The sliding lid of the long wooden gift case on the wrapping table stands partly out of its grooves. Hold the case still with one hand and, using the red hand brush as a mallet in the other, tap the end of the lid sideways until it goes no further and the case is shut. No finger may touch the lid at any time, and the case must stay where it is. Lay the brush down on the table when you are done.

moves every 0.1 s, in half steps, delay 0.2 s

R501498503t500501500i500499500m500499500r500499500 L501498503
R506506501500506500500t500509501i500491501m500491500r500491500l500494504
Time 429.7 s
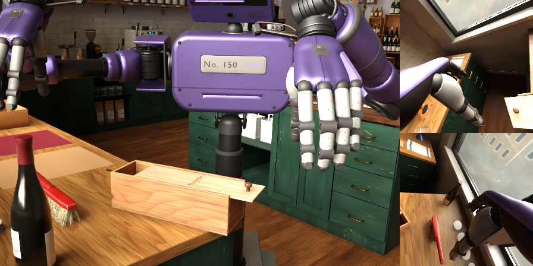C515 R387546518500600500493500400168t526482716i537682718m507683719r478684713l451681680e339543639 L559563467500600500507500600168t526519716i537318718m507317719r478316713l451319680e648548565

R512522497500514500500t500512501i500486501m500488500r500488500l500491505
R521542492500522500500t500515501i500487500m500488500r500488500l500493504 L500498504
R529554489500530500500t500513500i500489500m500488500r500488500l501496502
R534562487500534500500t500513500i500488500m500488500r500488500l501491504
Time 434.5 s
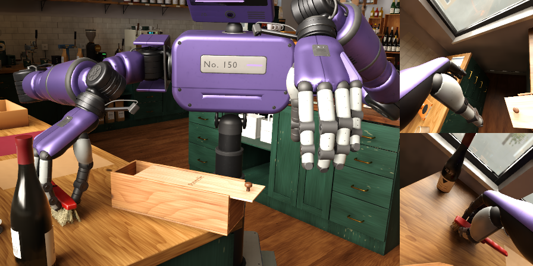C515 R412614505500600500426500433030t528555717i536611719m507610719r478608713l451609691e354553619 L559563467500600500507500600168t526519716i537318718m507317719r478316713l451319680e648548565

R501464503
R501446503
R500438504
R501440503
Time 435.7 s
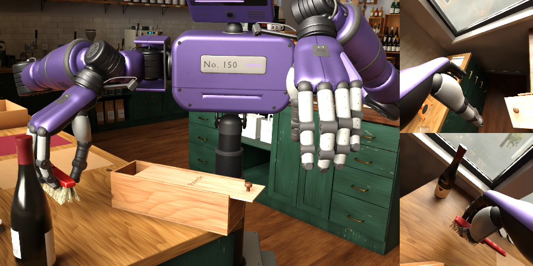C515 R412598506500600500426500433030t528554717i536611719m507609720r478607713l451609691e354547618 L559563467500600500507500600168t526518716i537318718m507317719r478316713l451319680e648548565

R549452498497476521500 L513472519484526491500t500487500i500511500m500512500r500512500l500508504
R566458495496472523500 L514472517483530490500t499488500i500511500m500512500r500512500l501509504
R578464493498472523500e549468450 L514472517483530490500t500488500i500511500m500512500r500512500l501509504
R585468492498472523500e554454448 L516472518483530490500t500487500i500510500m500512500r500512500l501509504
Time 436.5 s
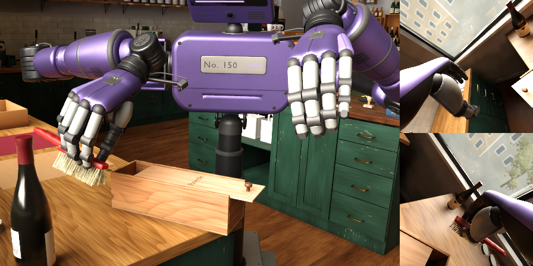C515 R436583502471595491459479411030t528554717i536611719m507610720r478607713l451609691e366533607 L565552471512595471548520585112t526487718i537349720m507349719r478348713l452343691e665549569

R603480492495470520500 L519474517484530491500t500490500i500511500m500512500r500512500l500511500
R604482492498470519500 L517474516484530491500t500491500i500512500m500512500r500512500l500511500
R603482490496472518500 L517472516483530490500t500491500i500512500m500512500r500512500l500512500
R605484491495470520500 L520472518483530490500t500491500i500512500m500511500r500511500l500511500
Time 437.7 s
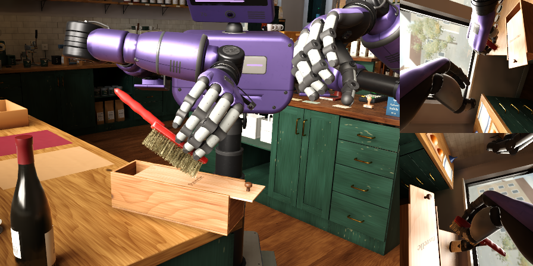C515 R500573492444571457533472410030t528554717i536611719m507610720r478608713l451609691e410513584 L574534479499571430595523522057t527460717i537378720m507377719r478376713l452373691e694551584

R605488491494468517500e557504486 L518474513483530488500m500499500
R605488491496468518500e556504488 L517476512485530489500i500495501
R603488490496468518500 L517476512485530489500
R603490490494468517500 L517476510485528489500
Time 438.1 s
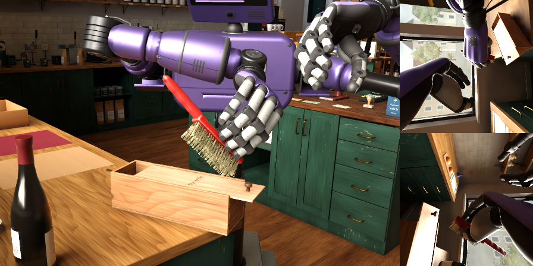C515 R523571488443560444555477419030t527554718i536610719m507609720r478608713l451609691e426509581 L577528481488561422599515496053t527457717i537378719m507378719r478376713l452373691e701552588

R603490492494468517500 L515474511485528489500
R598488492494468517500 L510476511485528489500
R594486490495468515500e537512495 L507480510485528489500
R586490490496470514500 L501484507485524489500
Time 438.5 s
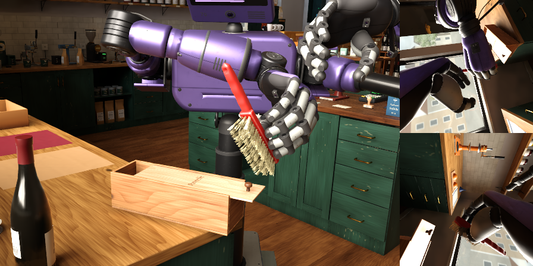C515 R545569485446550432573487433030t527554718i536610719m507609720r478608713l451609691e442505580 L579523483474552419596505472055t526458717i537377719m507377719r478376713l452373691e703553591

R576492493497474512500e524532491 L490488502489520491500
R564490494497476507500e514540489 L472500498494512493500
R553492495498480505500e504550486 L458510496498504495500
R540494494498484505500e498556486 L453514496
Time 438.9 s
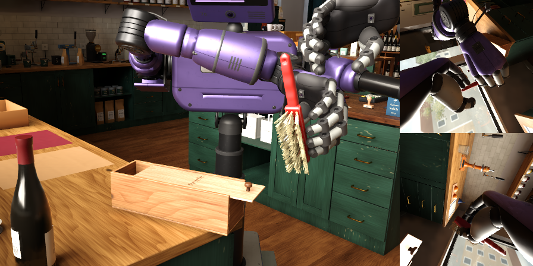C515 R564567482453542422585497447030t527554718i536610719m507609720r478608713l451609691e453504580 L578520484461544419589495455055t526458717i537377719m507377719r478376713l452373691e702554589

R530494496497486503500t497528491r501496499e497548488 L463508499
Re493530492 L481502503500500500500
R504494502
hold
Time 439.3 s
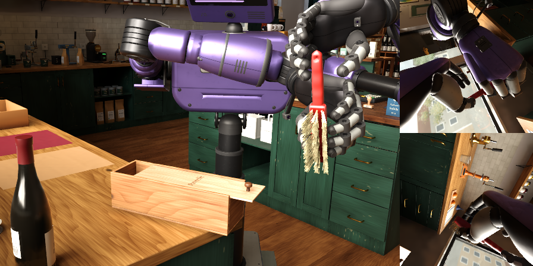C515 R573566481459539418590501456030t527554717i536610719m507609720r478608713l451609691e456510579 L570523482462545419589493454055t526458717i537377719m507377719r478376713l452373691e697553586

hold
hold
hold
L499496506
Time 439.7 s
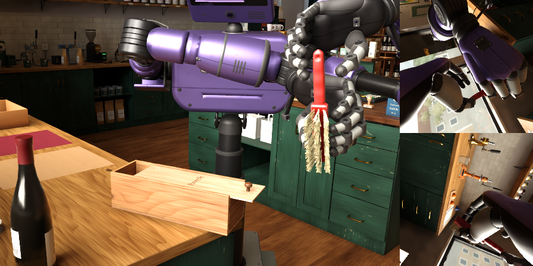C515 R573566480460539417590500456030t526554717i536610719m507609720r479608713l451609691e455510579 L570523482462545419588493454055t526458717i537377719m507377719r478376713l452373691e696554585

R498496504 L499494506
hold
L500496504
L500498504
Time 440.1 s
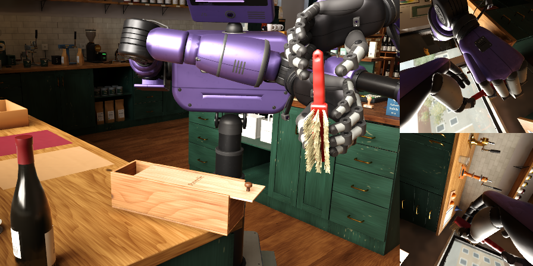C515 R572566480460539417590500456030t526554717i536610719m507609720r479608713l451609691e455511579 L570522483462545419588493454055t526458717i537377719m507377719r478376713l452373691e696554585

hold
L497502492t500495500i500505500m500505500r500505500l500505500
L489512475502498501500
L484522462504498502500i500505500r500505500l500505500
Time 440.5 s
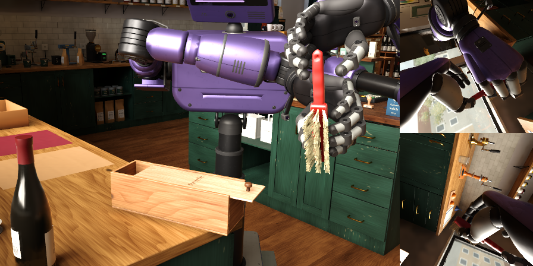C515 R572566480460539417590500456030t526554717i536610719m507609720r479608713l451609691e455510579 L570522483462545419588493454055t526458717i537377719m507377719r478377713l452373691e696554585

L484524458503498503500t500497500i500505500m500505500r500505500l500505500
L487520461501498503500t500497500i500505500r500505500l500505500
L490516469501496503500t500497500i500505500m500505500r500505500l500505500
L489512475t500497500i500505500m500505500r500505500l500505500e472508485
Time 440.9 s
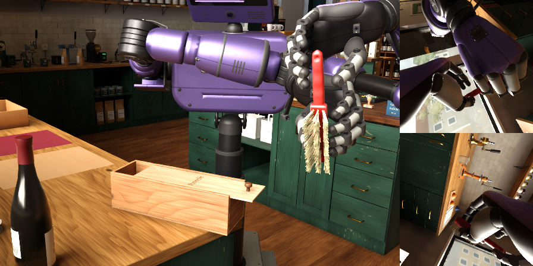C515 R572566480460539417590500456030t526554717i536610719m507609720r479608713l451609691e455511579 L567527474462547420589495454042t527453717i536385720m507384719r478384713l452380691e691555582

L491508481t499496500i500505500m500505500r500505500l500505500
L496504489499498502500i500506500m500505500r500505500l500505500
L498500499t500496500i500506500m500505500r500505500l500505500
Lt500496500i500506500m500505500r500505500l500505500
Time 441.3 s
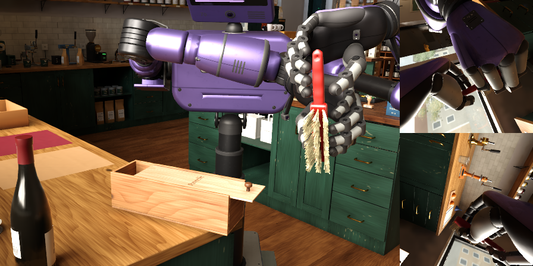C515 R572566480460539417590500456030t526554717i536610719m507609720r479608713l451609691e455510579 L565530468462547420589497456031t526449717i536391720m507391719r478390713l452387691e688556580

L500496504t500496500i500501500m500505500r500505500l500505500
Lt500496500m500505500r500505500l500505500
Lt500496500m500505500r500505500l500505500
Lt500501500i500501500m500501500r499500500l500504500
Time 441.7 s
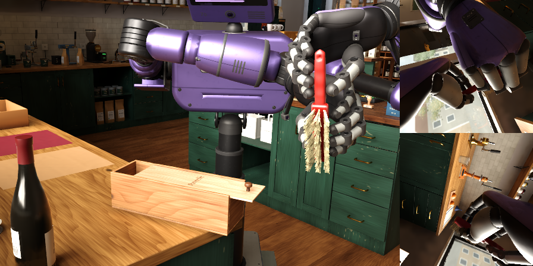C515 R572566480460539417590500457030t526554717i536610719m507610720r479608713l451609691e455510579 L565530468462547420590497456022t526444717i536396720m507397719r478397713l452393691e688556580

Lt501489497i500507498m500502498r500502499
Lt502477493i500513496m500505497r500503499
Lt503469489i499516494m500508496r501504498
Lt503471490i499515495r501504498
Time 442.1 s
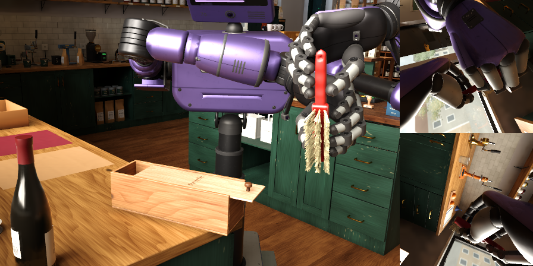C515 R572566480460539417590500457030t526554717i536610719m507610720r479609713l451609691e455510579 L565531468462547420590497456018t526442717i537398719m507398719r478398713l452398691e688556580

Li499516495m500509497r501505498l500501500
Lr500504499
Rt499514496i500492498m501495498r500497499
Rt501500500i500499500m500499500r500499500 Lt503471490
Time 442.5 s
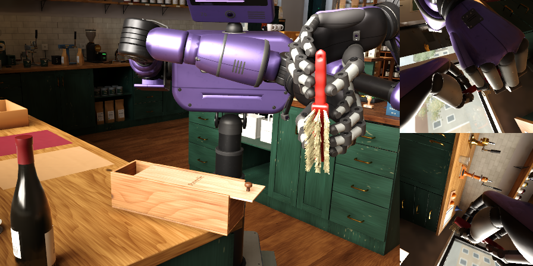C515 R572566480460539417590500457030t526553717i536610719m507609720r479609713l451609691e455510579 L565531468462547420590497456016t527440717i537398719m507398719r478399712l452399691e688556580

Rt500499500i500502500m500502500r500502500l500502500
Rt500498500i500503500m500503500r500503500l500503500
Rt499498500i500504500m500504500r500505500l500505500
Rt500494500i500508500m500508500r500510500l500512500
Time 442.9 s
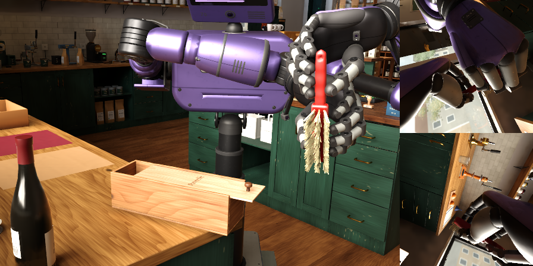C515 R572566480460539417590500457034t526550718i537611719m507611720r478610713l451610691e455510579 L565531468462547420590497456016t527441717i537398719m507399719r478399713l452399691e688556580

Rt500485499i500515500m500515500r500514500l501517500
Rt500475499i500521500m500518500r500515500l501521500
Rt500473499i500525500m500519500r500517500l501521500
Rt500476500i500525500m500521500r500519501l500527500 Lt501472490m501508496
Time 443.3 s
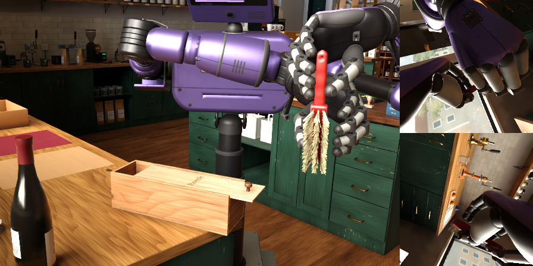C515 R572565480460539417590500457058t526539718i537624719m507623720r478623713l452626691e455510579 L565531468462547420590497456016t528440717i537398720m507399719r478400712l452399691e688556580

Rt500478500i500525500m500523500r500529500l500523498
Rt501481501i500525500m500526500r500531499l500520495
Rt501476500i500525500m500529500r500526499l500520492
Rt501482499i500521498m500527499r500524499l499519492
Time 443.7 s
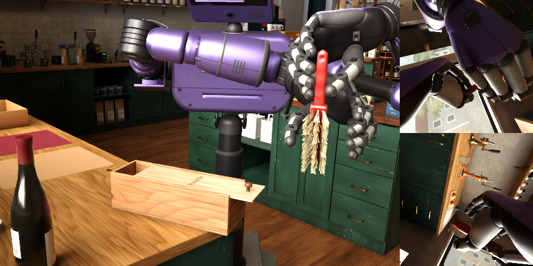C515 R572566480460539417590500457122t526507717i537657720m507652720r478653714l452658690e455510579 L565531468462547420590497456016t528440717i537398720m507399719r478400712l452399691e688556580

Rt500485498i500511498r500517500l499513493
Lt500472491i499517494r501503499
hold
hold
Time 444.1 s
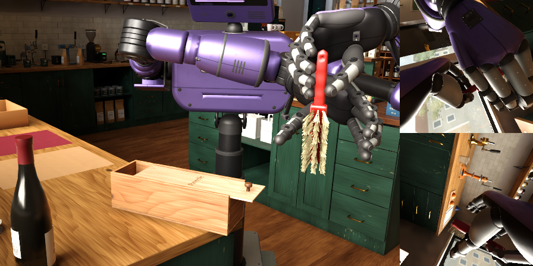C515 R572566480460539417590500457168t526482716i537682718m507682719r478683713l451679681e455510579 L565531468462547420590497456016t528440717i537398720m507399719r478400712l452399691e688556580

hold
hold
hold
hold
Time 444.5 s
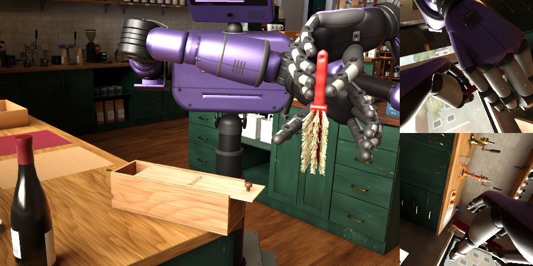C515 R572566480460539417590500456168t527481716i537682718m507683719r478684713l451680680e455510579 L565531468462547420590497456016t528440717i537398720m507399719r479400712l452399691e688556580

hold
hold
hold
Lt499472490r500502499
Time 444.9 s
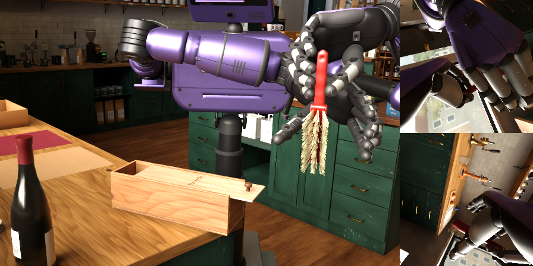C515 R572566480460539417590500456168t527481716i537682718m507683719r478684713l451680680e455510579 L565531468462547420590497456016t528440717i537398720m507399719r479400712l452399691e688556580

R505494513
R514484533
R515476553501502498500
R505472566503508493500
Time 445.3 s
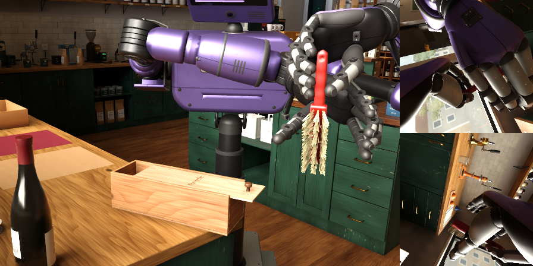C515 R573565482460539417590500456168t527481716i537682718m507683719r478684713l451680680e455510579 L565531468462547420590497456016t527440717i537398720m507399719r478400712l452399691e688556580

R478478563507516485500
R448490547509522480500e478494501
R427500531511526476500e463486503
R420502525511528476500e456500500
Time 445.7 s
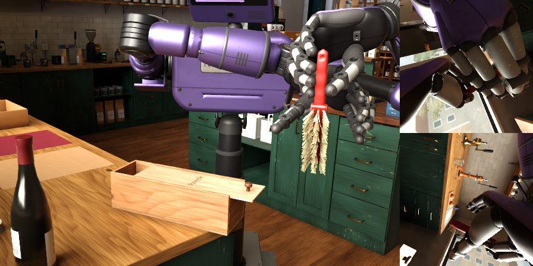C515 R571561495459544420587493451168t526481716i537683718m507683719r478684713l451681680e454507580 L565530468462547420590497456016t527440717i537398720m507399719r478400712l452399691e688556580

R421500528511528476500e453516496
R421502528513528477500e452530494
R419502525513530477500 Lt498472490i499518493
R417504524513530477500
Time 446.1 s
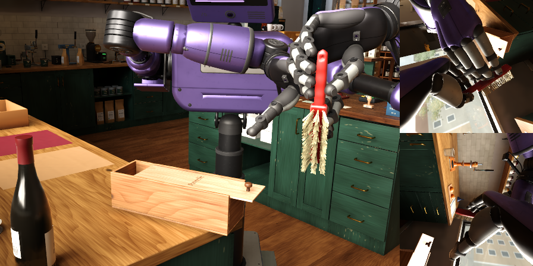C515 R555562501457558431575480437168t526481716i537682718m507683719r478684713l451681680e443504580 L565531468462547420590497456016t527440717i537398720m507399719r478400712l452399691e688556580

R419504525513528477500 L494504499498498499500
R419504525512528479500 L484518491497498497500
R417504524512530479500 L470538499493494492500
R417506524514530478500e446534504 L459556523487488490500
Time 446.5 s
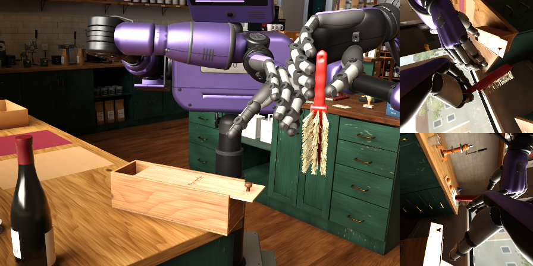C515 R538564507459572443557472423168t526481716i537682718m507683719r478684713l451681680e428509581 L564532467463547420590496456016t527440717i537398719m507399719r478400712l452399691e688557580

R416506526514528478500e445540506 L455566546482484487500
R415502527512528479500e439538510 L456566553482486487500
R415504527512528479500e437536513 L462566546487490490500
R415506523513528477500e435536517 L467566533492496494500
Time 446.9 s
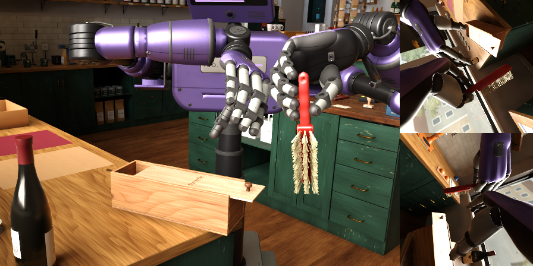C515 R520566512465583457536469412168t526481716i537682718m507683719r478684713l451681680e414514583 L557544471476541412593485467016t527440717i537398719m507399719r478400712l452399691e688560582

R415506523513528477500e436536519 L477562522497502497500
R414506525513526477500e436536524 L482550516
R413506527512526479500e435536528 L488540512
R413506527513526477500e433538531 L489532510
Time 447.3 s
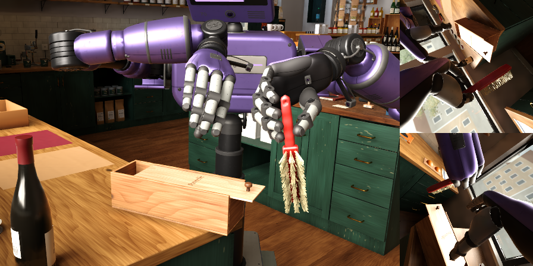C515 R503568518476592468513471405168t526481716i537682718m507683719r478684713l451681680e398520588 L551558476482536409594479473016t527440717i537398719m507399719r478400712l452399691e689567583

R414508525514526478500 L492522507
R414506525513526477500
R412510528513526477500
R412512528513526477500
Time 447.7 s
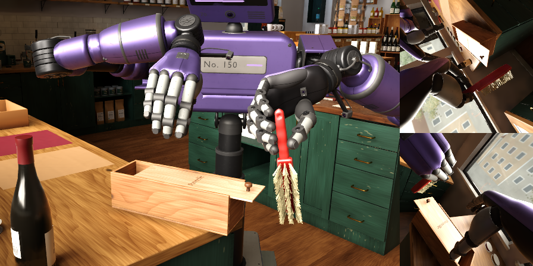C515 R486570523490597479491478403168t526481716i537682718m507683719r478684713l451681680e381527596 L549564477480537409594480471016t527440717i537398719m507399719r478400712l452399691e689572585

R414514525513526477500 L499498502t497472491r500502500
R419518525513524477500
R423522524512522479500
R431530521511520481500
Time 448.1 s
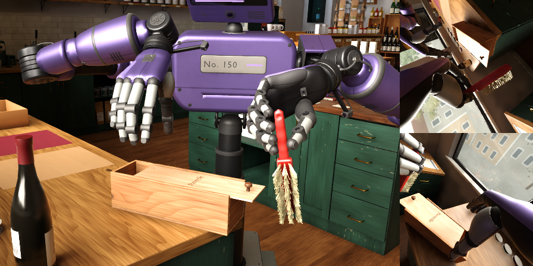C515 R469573529506599486470489405168t526481716i537682718m507683719r478684713l451681680e364534608 L549565477480538409593480471016t527440717i537398719m507399719r478400713l452399691e689572585

R451538515508516488500 Lr501504499
R480546506504510495500
R502548501
R507540499501502503500
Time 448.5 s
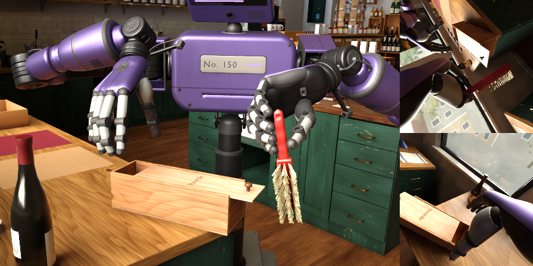C515 R457580533518598491458499409168t526481716i537682718m507683719r478684713l451681680e352540621 L548564477480538410593480471016t527440717i537398719m507399719r478400713l452399691e689572585

R506526501
hold
hold
hold
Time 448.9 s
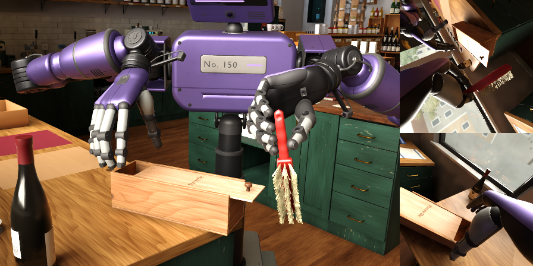C515 R458588532518598491456500410168t526481716i537682718m507683719r478684713l451681680e352544621 L548564477480538409593480471016t527440717i537398719m507399719r479400713l452399691e689572585

hold
R504526500t500508501i500487501m500491500r500492500l500494504 L499496502499500497500
R511552496t500512501i500483501m500487500r500488500l500492505 L500496500500502496500
R515570496t500516501i500486500m500487500r500489500 L500496500500502496500
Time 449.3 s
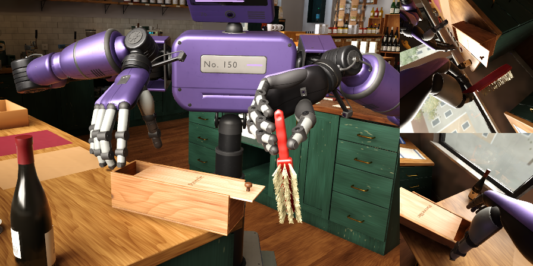C515 R458588532518598491456499410168t526481716i537682718m507683719r478684713l451680680e352544621 L549564477480538409593479471016t527440717i537398719m507399719r479400713l452399691e689572584

R514568493t500514500i500488500m500487500r500489500l501493503 L500498500500502496500
R512558497t500514500i500487500m500487500r500489500l501491504 L501498503
R512548499t500513500i500486500m500488500r500489500 L501496503499500497500
R507538499498500499500t500513500i500487500m500488500r500489500 L502498501502500496500
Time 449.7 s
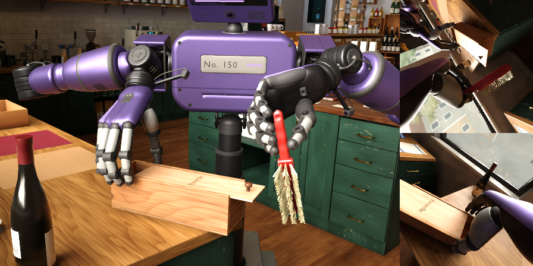C515 R461602530517598492457500410135t527501717i537660719m507665719r478668713l452670686e353550620 L549564477480538410592476470016t527440717i537398719m507399719r479400713l452399691e688570584

R506528501t500501500i500500501m500488500r500489500l500493503
R504514502t500506501i500496501m500500501r500491500l500489503
Rt500520501i500490500m500499500 L500496504498500499500
R501500503t501533499i500483499m500496499r500498500
